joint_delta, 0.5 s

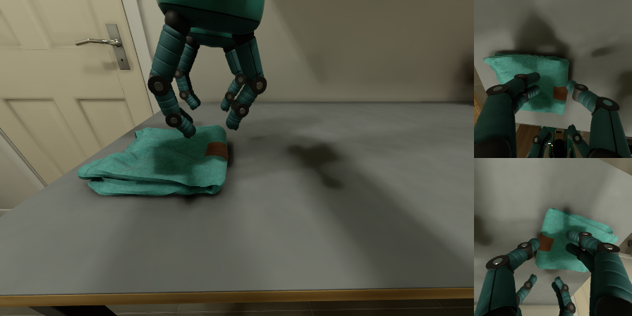R joints 142 39 -107 118 -78 52 171, 382 33 100, 10 12 -99, -35 93 7, 40, tips 0 -30 145, 12 28 146, -12 28 146. L joints 116 43 -84 91 -81 89 -18, 501 51 97, -3 10 -99, -1 -99 -10, 40, tips 0 29 146, 12 -28 147, -12 -28 147. Torso joints 410. Base. Head 0 32. Camera 189 0 162, 85 0 -52, 0 -100 0

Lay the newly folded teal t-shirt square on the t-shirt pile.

R550452364508501340519501t500500500i500500500m500500500 L484438473465464485522501t500500500i500500500m500500500 B500500500 E499499
